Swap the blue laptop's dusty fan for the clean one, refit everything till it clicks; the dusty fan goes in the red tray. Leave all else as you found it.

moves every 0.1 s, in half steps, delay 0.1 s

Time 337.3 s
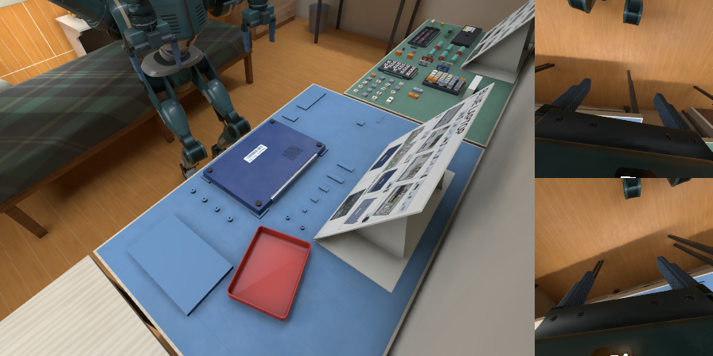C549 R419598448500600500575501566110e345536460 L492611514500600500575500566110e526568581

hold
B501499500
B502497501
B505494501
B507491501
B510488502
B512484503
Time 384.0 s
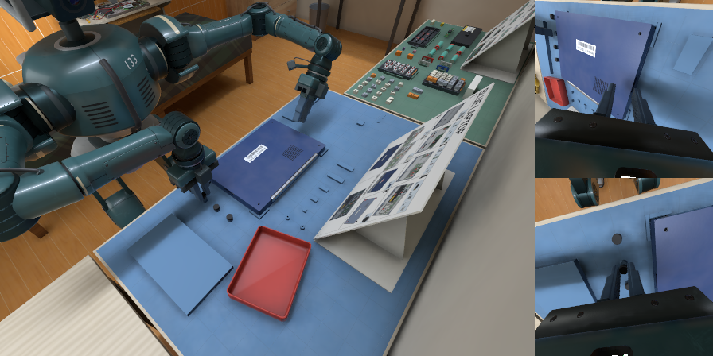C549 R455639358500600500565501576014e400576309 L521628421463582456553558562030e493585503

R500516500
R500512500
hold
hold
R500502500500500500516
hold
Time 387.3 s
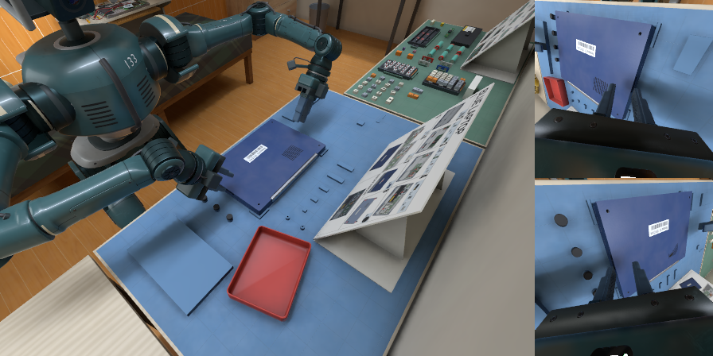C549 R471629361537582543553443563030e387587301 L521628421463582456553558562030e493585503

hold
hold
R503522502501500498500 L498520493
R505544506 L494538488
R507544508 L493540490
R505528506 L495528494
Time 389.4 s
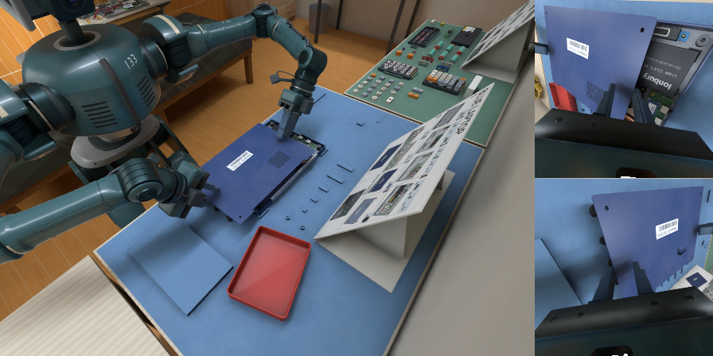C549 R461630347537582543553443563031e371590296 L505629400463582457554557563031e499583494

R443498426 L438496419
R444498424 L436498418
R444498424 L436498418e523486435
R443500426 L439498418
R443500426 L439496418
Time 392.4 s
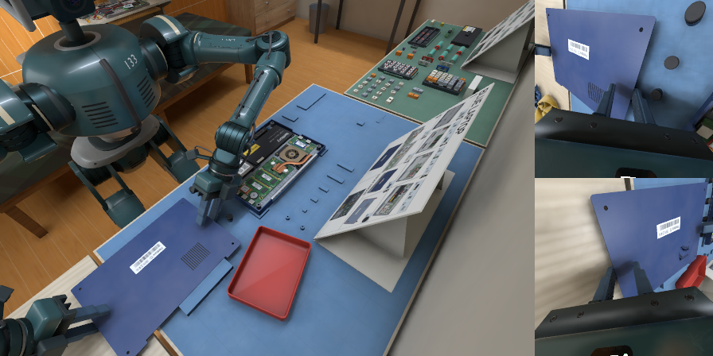C549 R414640287537582543553443563031e329592299 L459639340463582456553557562030e504581435

R490482487 L512482511
R493462490 L508462506
R496430492 L506432505
R496414495 L506414505
R497438498 L503436502
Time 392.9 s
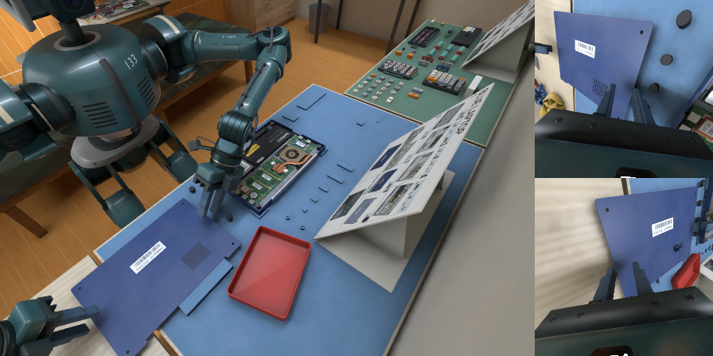C549 R412629284538582543553443562030e328589299 L461628342463582456553558562030e504576438

R498478499 Le497482500
L500500500
R500500500
B501501500
B508505500
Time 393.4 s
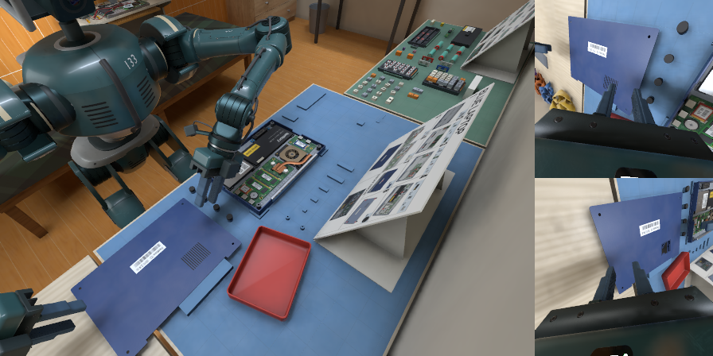C549 R412624284537582544553443562030e328589299 L461623343463582456553558562030e504574439

B521513501
B532520501
B536523501
B531520501
B518511501
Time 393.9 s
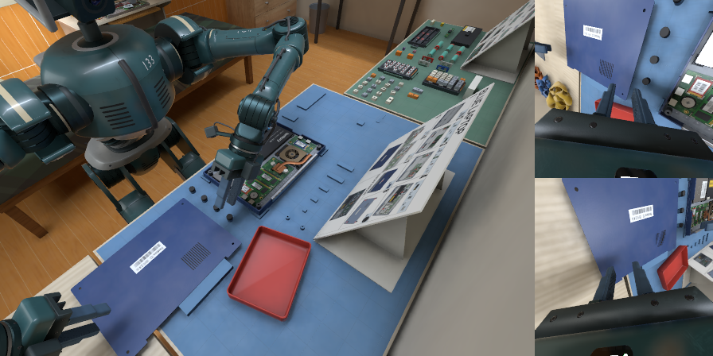C549 R428624282537582544553443563030e346589296 L477623341463582456553558562030e521574437

hold
hold
hold
hold
hold
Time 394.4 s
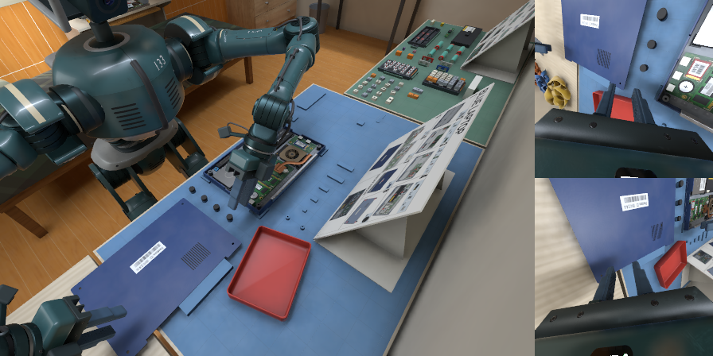C549 R431624281537582544553443563030e347589296 L480623340463582456553558562030e522574436

hold
R517490525500500497470 L511492526506500495494
R536482549498500493500 L524484552514500488500
R551482572497498490500 L535486578520500483500
R560490584497498488500 L538496590524500481500e500466550
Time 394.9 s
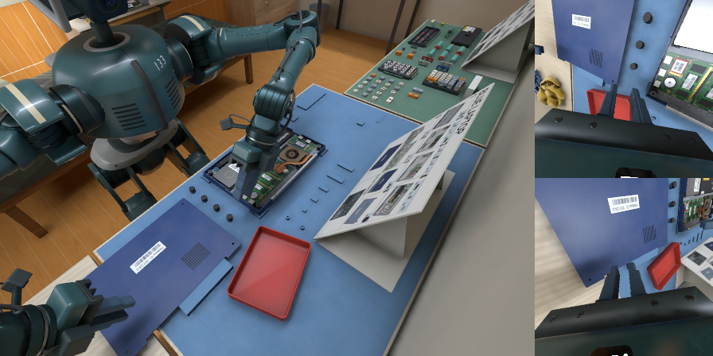C549 R437621290540581543550442564008e348589296 L484621350469588463557548567024e523570442

R564496592497500488500 L543504596525502479500e500470554
R564496592497500488500 L544504599525502479500e498474553
R564496592497498488500 L544510599525500479500e496480552
R564498592498498486500 L543518596527500477500e497486548
R562498591498500486500 L537540587528500479500e499498532
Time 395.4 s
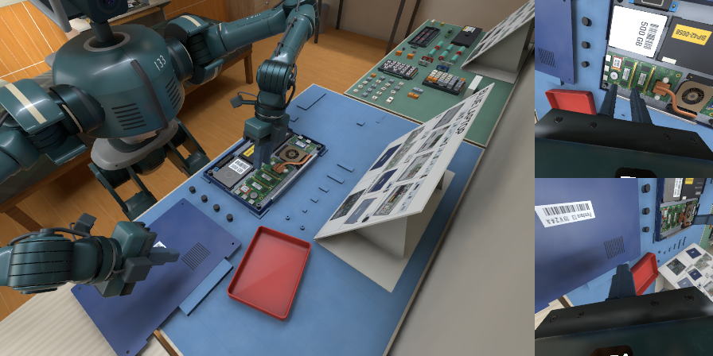C549 R453621312547578540544439566000e353590294 L495622373485597481563524574024e523564454

R562498591497500488500 L533556574527502480500e501504518
R562496591497498488500 L522558551522502484500e502506501
R564496592498498489500 L513544530514500488500e502504491
R562500591498498489500 L503526512
R562500591498500486500
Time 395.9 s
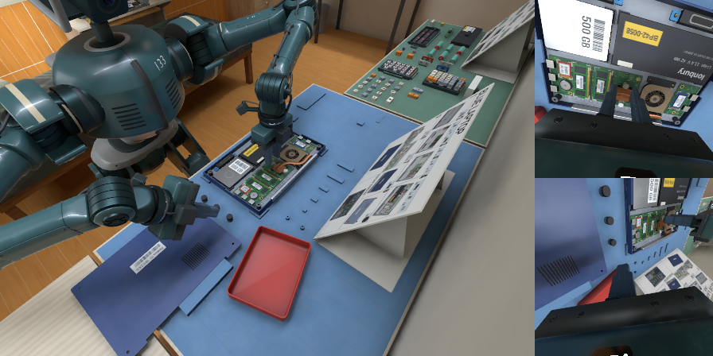C549 R472620338555574538536437569000e373591291 L501635387500600500565500576024e523565458

R562502591498500486500e584498505
R564504592497498488500
R563508589497498488500
R562516588497500488500
R557530582497500488500
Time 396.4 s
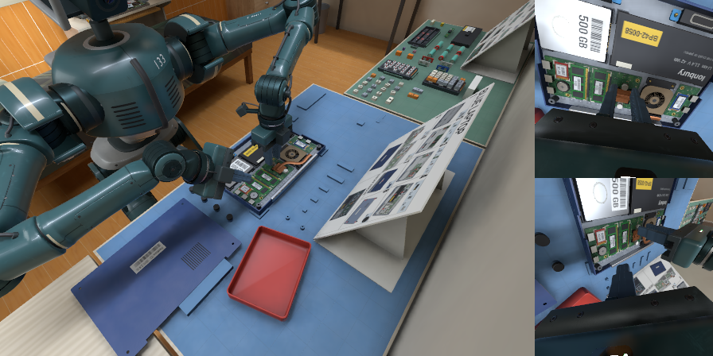C549 R487622359562569537529436571000e392592293 L501635387500600500565500576024e523564458

R551546572498500489500
R536552546499500492500
R518546523498500493500e521532515
R507528508e506516505 L500500500
R502510501e502504501
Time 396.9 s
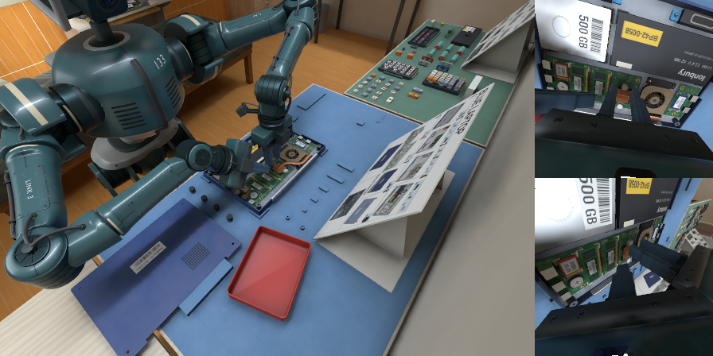C549 R497634373568565535524435572000e408601300 L501635387500600500565500576024e523565458

hold
hold
hold
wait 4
R501500498
hold
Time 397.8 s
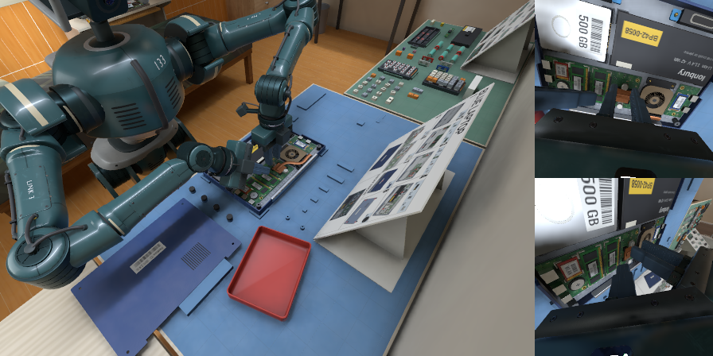C549 R497634373568565535524436573000e408601300 L501635387500600500565500576024e523565458

hold
hold
R495516496 L502510501
R492532494 L500520503
R495536496 L500522503
R500528500 L499516502
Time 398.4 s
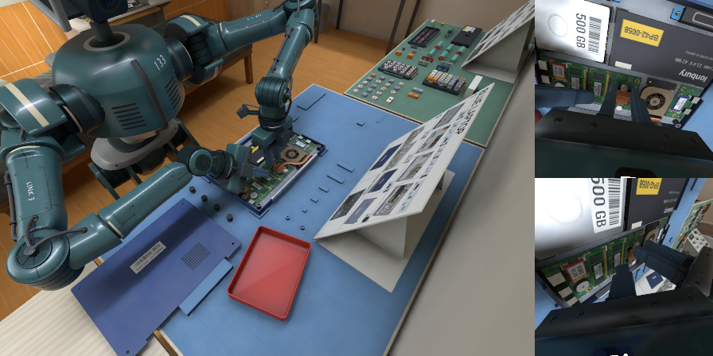C549 R496638372568565535524436573000e406604300 L501637387500600500565500576024e523566458

R500516503
L500504500
hold
hold
R500516500
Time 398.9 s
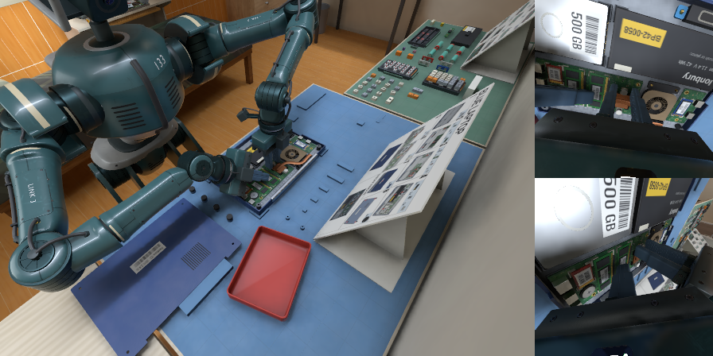C549 R497639372569564535523435573000e406604300 L501639388500600500565500576024e523567457

R500518500
R500518500
R500518500
hold
hold
L501500498500500500476
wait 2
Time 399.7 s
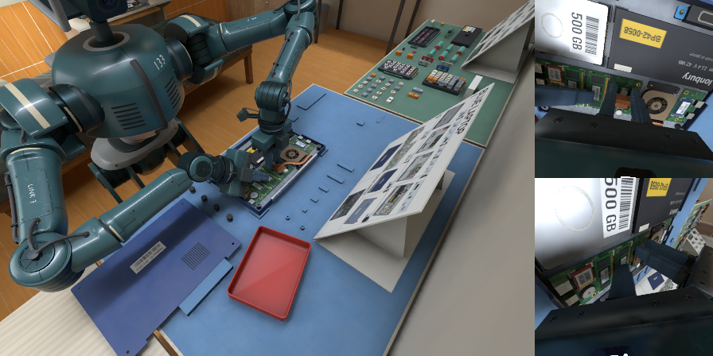C549 R497639372569563535523435572000e406605300 L501639387500600500565500576020e523567457

hold
hold
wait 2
L500496497
L500484497
L500466497
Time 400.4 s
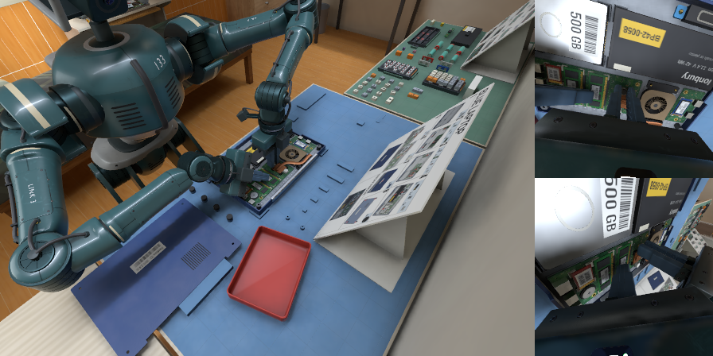C549 R497639372569563535523435572000e406605300 L501638388500600500565500576011e523566458

L503462485
L509470462
L514482433
L520492413e491492418
L521500401e486496408
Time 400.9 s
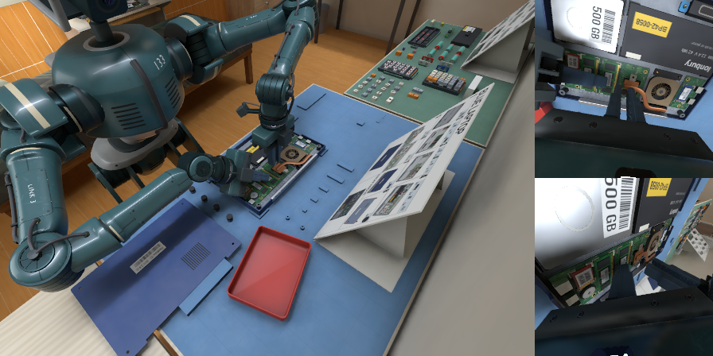C549 R497639372569563535523435572000e406605300 L502631380500600500565500576011e523564451

L523502398500500500500
L523506398
L522510397
L518514411
L515520436
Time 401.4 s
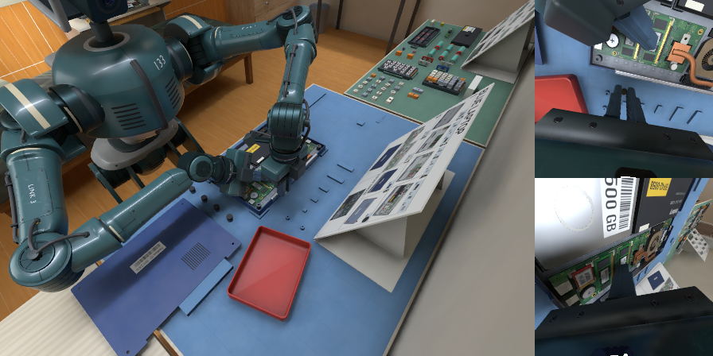C549 R497639372569563535523435572000e406605300 L507631353499600500565500576011e517566427

L510520463
hold
hold
hold
hold
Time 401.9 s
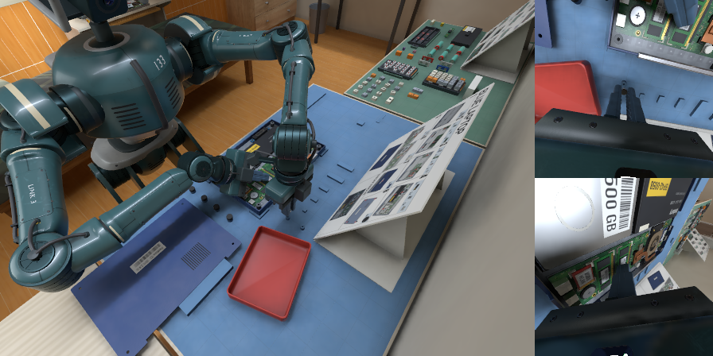C549 R497639372569563535523435572000e406605300 L509634344500600500565500576011e514570419

hold
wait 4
L501520498
L501536498e499510494
L500534500
L500518500
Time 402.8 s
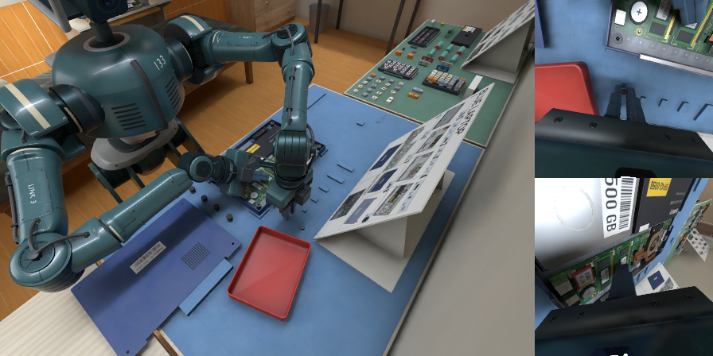C549 R497639372569563535523435572000e406605300 L509639344500600500565500576011e514571418

L500514500
L503514500
hold
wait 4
L503508500500500500514
hold
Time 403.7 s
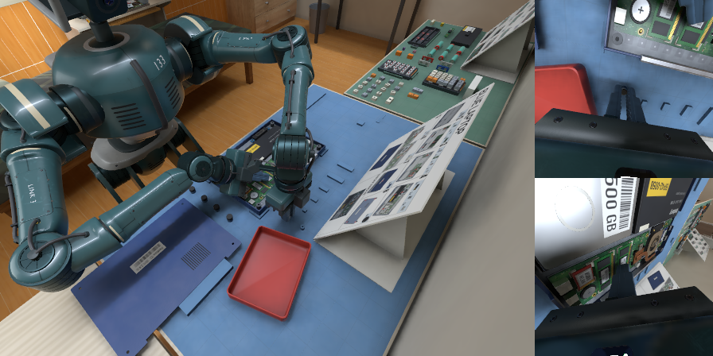C549 R497639372569563535523435572000e406605300 L509641344500600500565500576011e515572418

hold
hold
L500494500
L500484500
L501470506
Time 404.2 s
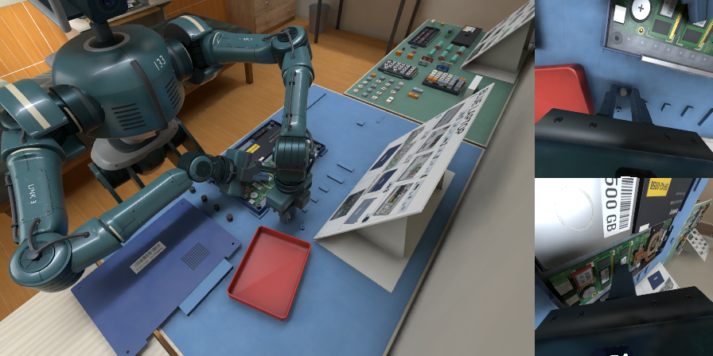C549 R497639372569563535523435572000e406605300 L509641344500600500565500576025e515572418

L501458518
L502458541
L503472567
L503488584e525478578
L502496591
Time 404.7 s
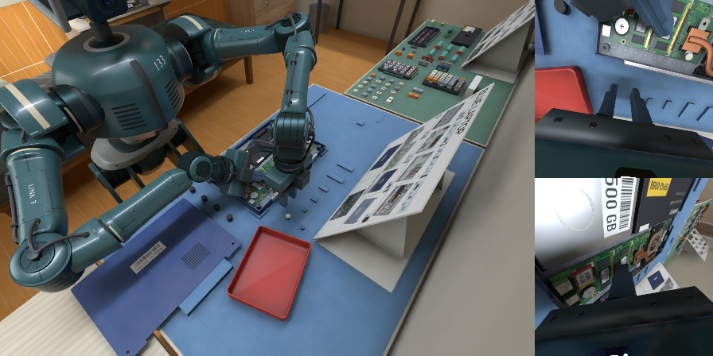C549 R497639372569563535523435572000e406605300 L509632355500600499565500576025e519566431

L501502590
L502508591
L502514578
L502518558
L501516533
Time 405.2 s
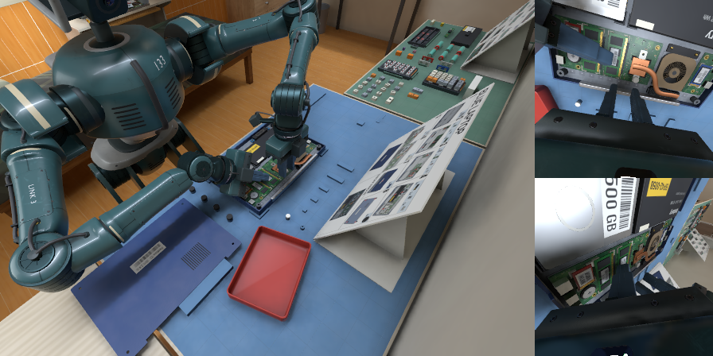C549 R497639372569563535523435572000e406605300 L510633377500600499565500576025e523566451

hold
L500504503
hold
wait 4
L503510500
L504520498e501502496
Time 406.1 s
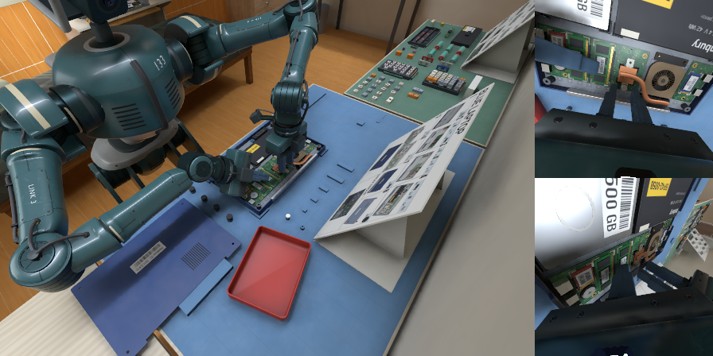C549 R497639372569563535523435572000e406605300 L510635380500600500565500576025e523567453

L503522500
L501516498
L500510500
hold
hold
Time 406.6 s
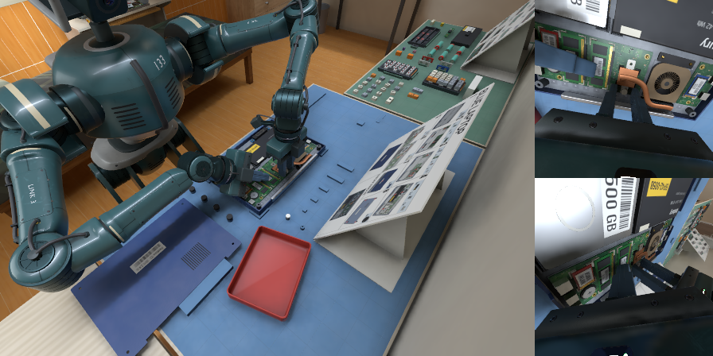C549 R497639372569563535523435572000e406605300 L510639380500600500565500576025e524568452

L501500498500500500476
hold
hold
hold
hold
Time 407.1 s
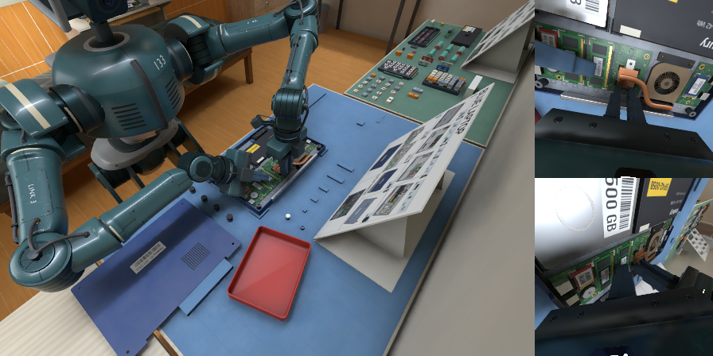C549 R497639372569564535523435572000e406605300 L510639380500600500565500576011e524568452

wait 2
L501498498
L501492498
L501476498
L501462496
L506466475
R500516500 L512476447
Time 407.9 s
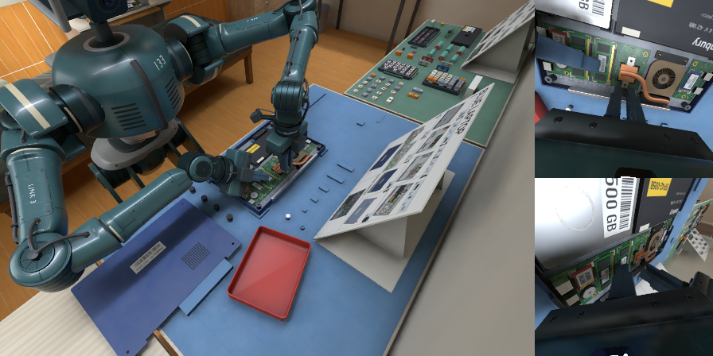C549 R497639372569564535523435573000e406605300 L510632378500600499565500576011e523565451

R500504500 L515488422
R500492500499502504500 L519496407e484500411
R496484499502508507500 L519502400e479506405
R490480497504516508500 L519502397e474514404
R482480494505524514500 L518506399e467518403
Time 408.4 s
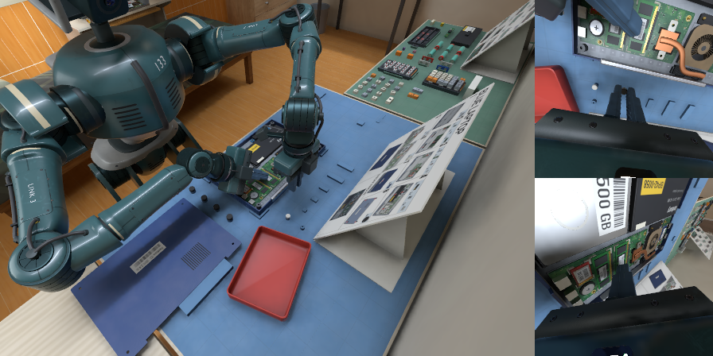C549 R495637371568566532530435570000e407603300 L515631354499600500565500576011e518567428

R479478492507530518500 L519512404
R476476492507532520500 L516518425
R474474491507532520500 L510520450
R473478490507532518500 L506512475
R471480489507532518500
